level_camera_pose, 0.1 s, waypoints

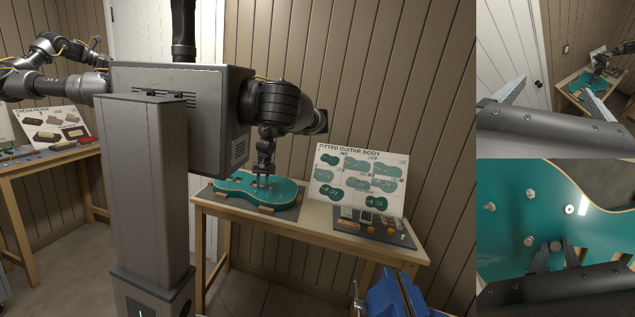R 147 501 1039, 0 100 1, -100 0 -1, 28. L -518 -12 1138, 84 29 46, 40 25 -88, 110. Base. Camera 1422, 2 33 94, 100 -6 0
R537625510500600501400500499028 L370497534584529546540525412110 B500500500

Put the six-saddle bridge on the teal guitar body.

R537622510500600501400500499028
